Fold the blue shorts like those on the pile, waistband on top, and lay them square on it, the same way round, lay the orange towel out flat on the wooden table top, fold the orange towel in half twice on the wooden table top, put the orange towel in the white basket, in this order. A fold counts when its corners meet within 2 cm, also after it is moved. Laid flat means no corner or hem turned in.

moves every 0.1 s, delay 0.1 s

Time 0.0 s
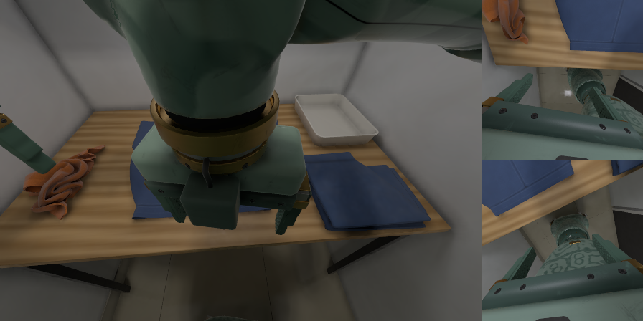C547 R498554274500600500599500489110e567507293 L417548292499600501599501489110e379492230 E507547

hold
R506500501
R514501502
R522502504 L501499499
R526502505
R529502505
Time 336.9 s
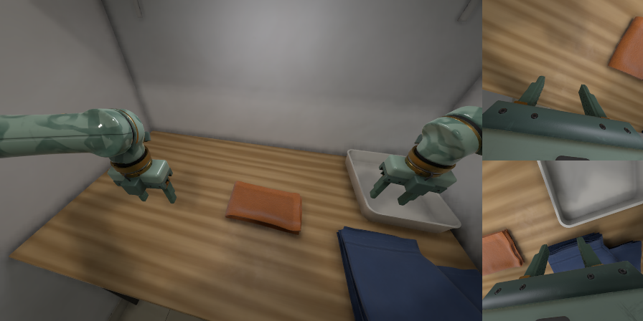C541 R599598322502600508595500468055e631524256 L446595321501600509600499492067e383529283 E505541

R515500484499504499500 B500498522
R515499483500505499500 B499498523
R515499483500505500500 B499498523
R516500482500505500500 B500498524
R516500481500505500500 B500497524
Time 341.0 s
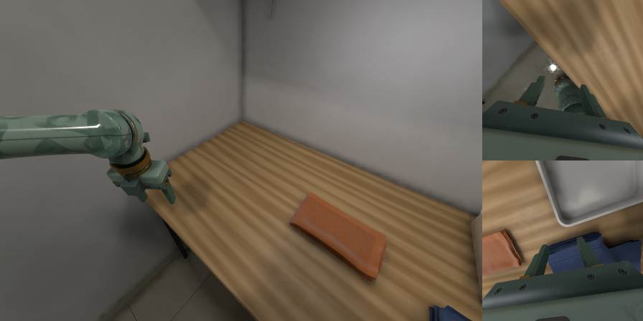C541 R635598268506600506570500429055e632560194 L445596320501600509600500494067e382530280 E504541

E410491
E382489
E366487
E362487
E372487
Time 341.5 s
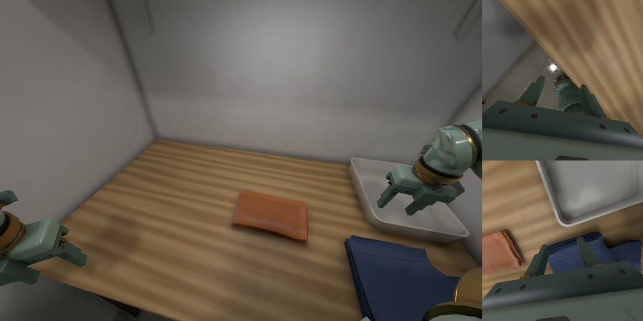C538 R596599331502600508597500476055e632561267 L406597277496600508588500547067e373531210 E472538

E395489
E429493
hold
hold
hold
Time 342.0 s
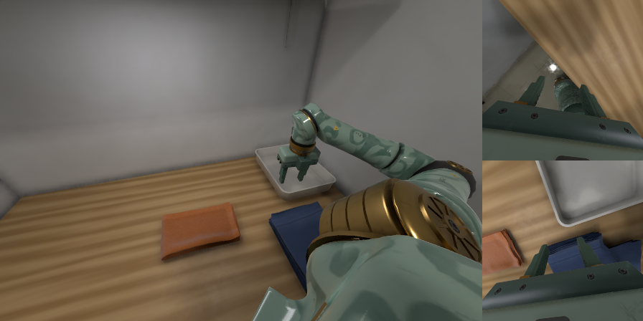C535 R541600362498600508598500521055e602562320 L396598229493600506559500581067e395531155 E446536

hold
hold
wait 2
R494500498
R487500495500500499500e496489510
R482499494e494484514
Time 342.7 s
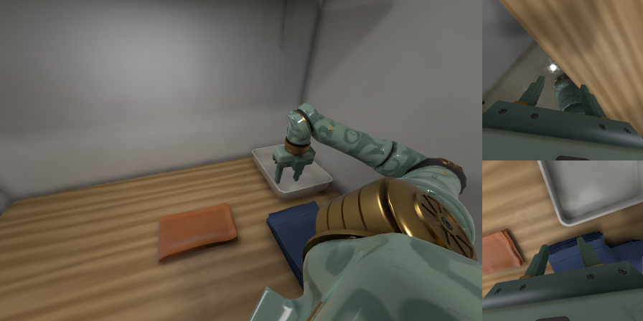C535 R538600362498600508598500522055e601562322 L395597228493600506558500582067e396531154 E446536

R479500492500499499500e491485516
R476500492500499499500e488483519
R474501491500499498500
R471501490
R469501489500499499497
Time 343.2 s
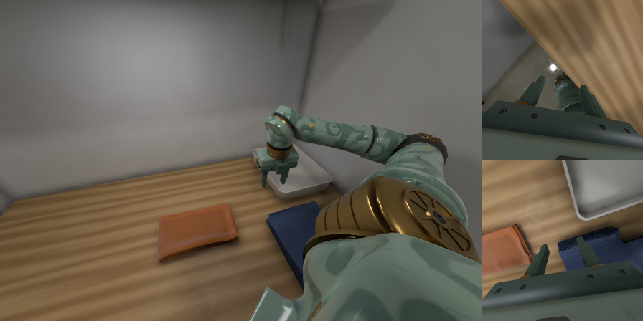C535 R525601357502600509597496523055e595553331 L395597228493600506558500582067e396531154 E446536

R468502489500499498500
R467503489
R465503488499499498500
R464504488499499498500
R462504487500499498500
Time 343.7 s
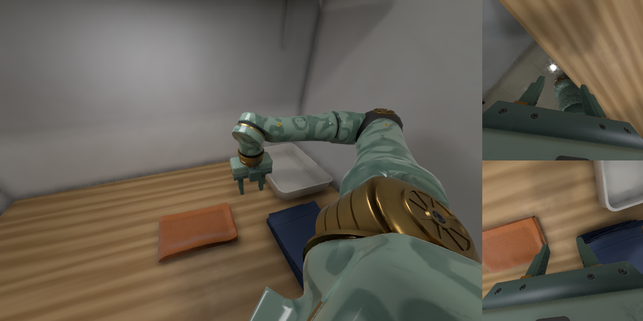C535 R509602351505600508597493525052e578544345 L396597228493600506558500582067e396531154 E446536

R462504487
R462504488500499499500e453484515
R462505488499499498497
R461505488499499498500
R461506487500499498500
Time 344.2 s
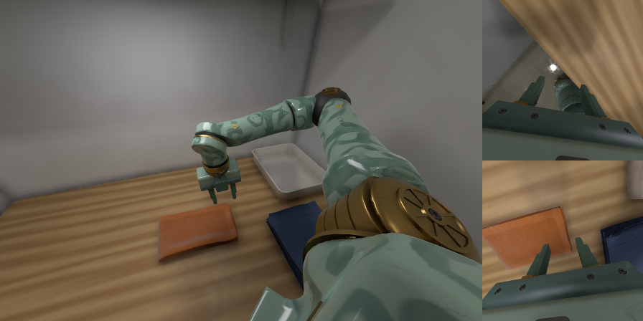C535 R486605344510599508596488526049e552535354 L396597228493600506558500582067e396531154 E446536

R462506487500499497500
R462506487500500497500
R463507487500500497500
R464508487500499497500
R465508488500499497500
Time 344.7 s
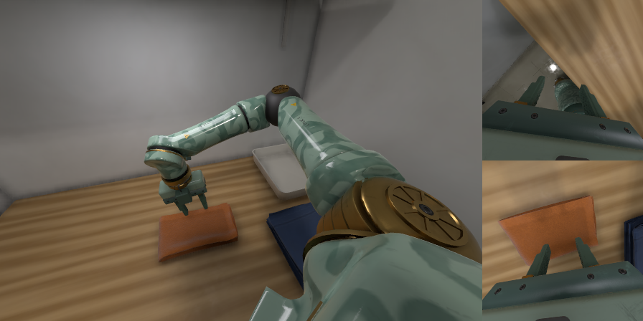C535 R467609337516598509595482527049e524534354 L396597228493600506558500582067e396531154 E446536

R466509489499499497497
R469510490499499497500
R472510491500500497500
R475510493501500498500
R479511493500500498500
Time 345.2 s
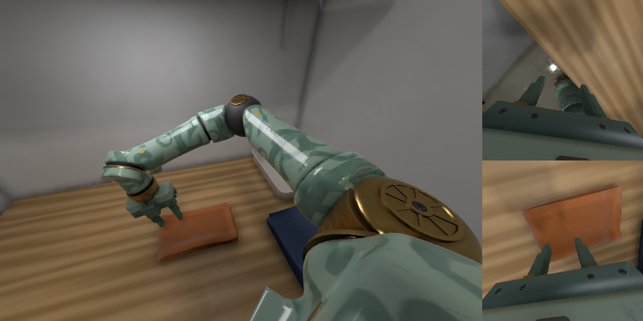C535 R448615330523597508593475528046e502537347 L396597228493600506558500582067e396531154 E446536

R482512494
R484514495500500499500
R486513496
R490512497500500499500
R495507498
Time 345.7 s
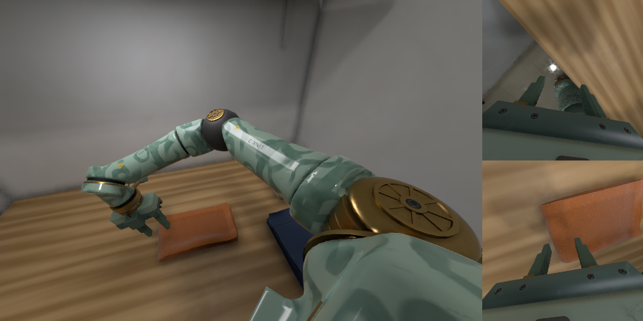C535 R439622327526596508592472528046e491543340 L396598228493600506558500582067e396531154 E446536

hold
R500499500
hold
R500500500
R499503500
R499508500
R500511499
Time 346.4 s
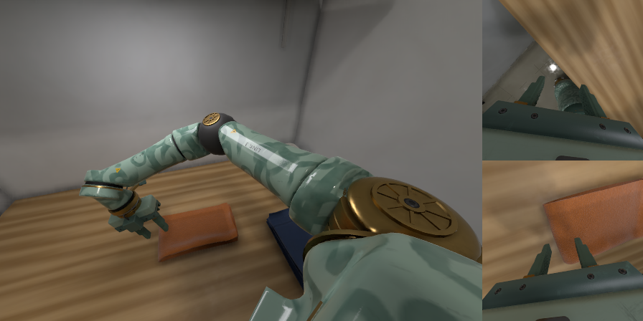C535 R437624327527596508592472528046e489545338 L396597228493600506558499582067e396531154 E446536

R500512499
R500512500
R500511500
R501509500
R501506500
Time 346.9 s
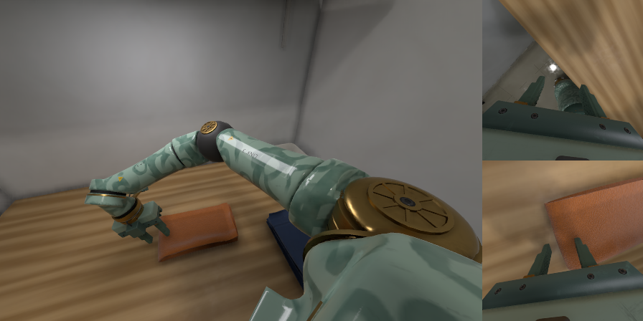C535 R437631327527596508592472528046e487549337 L396597228493600506558499582067e396531154 E446536

R500504500
R500503500
hold
hold
hold
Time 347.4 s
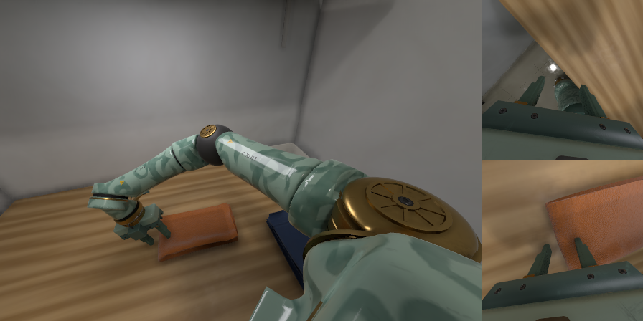C535 R437633327527596508592472528046e487550336 L396597228493600506558499582067e396531154 E446536

R501500500500500501497
R502500500500500501493
R502500500
R502500500500500499497
R502500501501500497500
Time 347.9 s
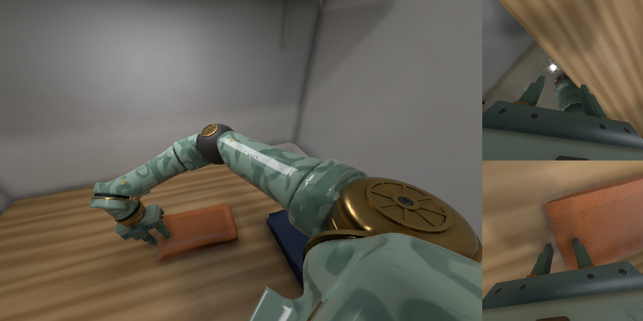C535 R438633327526596508592473528039e488550337 L396597228493600506558499582067e396531154 E446536

R502500501501500497496
R503500500501500497500
R503500500501500497496
R502500500501500497500
R502500500501500496496
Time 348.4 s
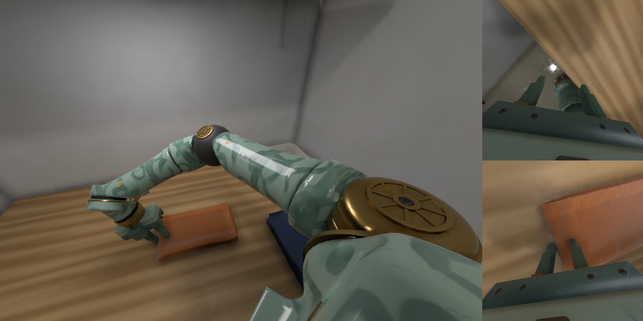C535 R439633327532594510590467527029e486550335 L396597228493600506558500582067e396531154 E446536

R502500501501500496500
R502500501501500496497
R503500500501500495500
R503500500502500495500
R502500500501500497500
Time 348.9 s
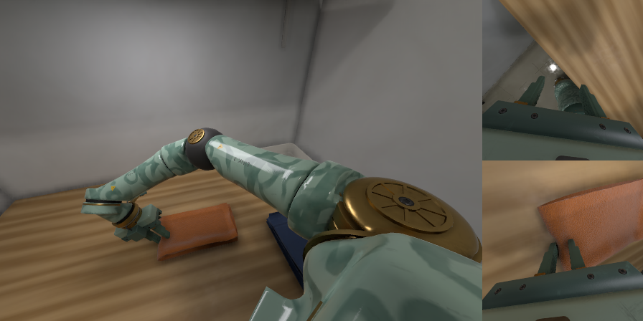C535 R440633328539591512587459527022e482550332 L396597228493600506558500582067e396531154 E446536

hold
hold
R501500500501500496495
R502500500502500492500
R503500500503500490497
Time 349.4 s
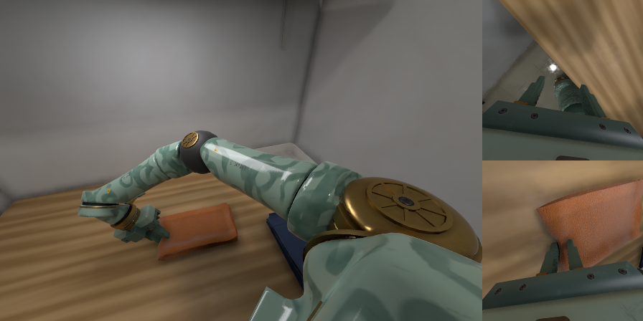C535 R440633328544589513585454526018e480551329 L396597228493600506558500582067e396531154 E446536

R503499501503500490491
R502499501502500493500
R502500500502499496500
hold
hold
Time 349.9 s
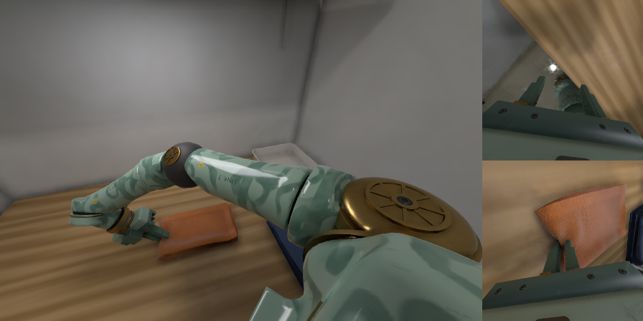C535 R441632328556581518577441524010e474553321 L396598228493600506558500582067e396531154 E446536

hold
R501501500500500500495
R501501500500500500495
hold
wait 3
R500501501500500499507
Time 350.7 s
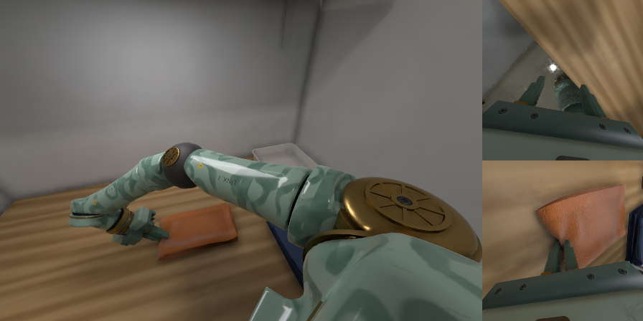C535 R441632328556581518577441524008e474553321 L396598228493600506558499582067e396531154 E446536

R501500501500500498514
R502499501501500497500
R502499500501500497507
R503498501501500497500
R502498501500500498507
